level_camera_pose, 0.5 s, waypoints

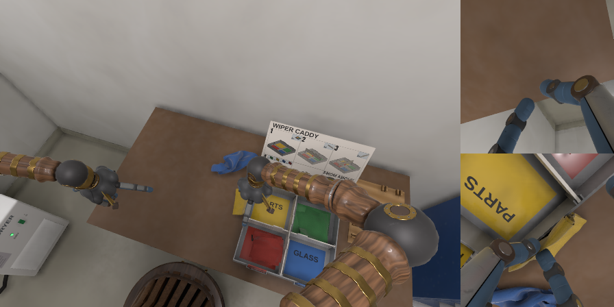R 96 993 331, 0 100 0, -95 0 31, 0, tips 0 -8 180, 116 0 177, 0 11 179, -115 0 177. L -461 933 338, -1 98 18, 0 18 -98, 18, tips 0 19 179, 146 0 157, 0 -19 179, -146 0 157. Base. Camera 1090, 0 88 48, 100 0 0
R524748333500600500405500531000t500500500i500500500m500500500r500500500 L385733335499598518500518402018t500500500i500500500m500500500r500500500 B500500500

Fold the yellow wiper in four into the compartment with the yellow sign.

R533749330500600500405500531000t500531477i501500500m500457465r499500500 Lr501500500
